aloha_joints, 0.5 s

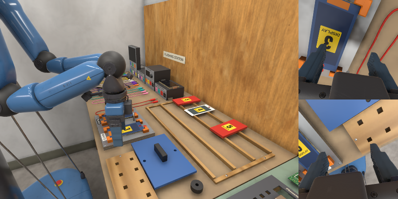R joints 28 -7 120 0 -112 0, 343 -359 77, 0 0 -100, -48 -88 0, 76. L joints -41 19 81 0 -99 -138, 436 -93 36, 0 0 -100, -3 100 0, 76. Torso joints 688. Base. Camera 196 -800 405, 46 78 -42, 85 -52 -2
[-0.711, 0.324, 1.407, 0.004, -1.727, -2.400, 0.81, 0.497, -0.125, 2.087, -0.001, -1.960, 0.005, 0.81, 0.688, 0.000, 0.000, 0.000]

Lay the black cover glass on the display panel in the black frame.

[-0.443, 0.147, 1.644, 0.000, -1.788, -2.167, 0.81, 0.497, -0.125, 2.087, -0.001, -1.960, 0.005, 0.81, 0.688, 0.000, 0.000, 0.000]
